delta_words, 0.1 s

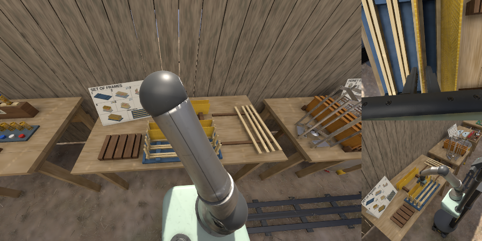R 5 640 462, 0 100 0, -7 0 100, 16. Base. Camera 761, 0 77 64, 100 0 0

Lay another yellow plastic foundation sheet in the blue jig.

R up 40 away 9 B500500500
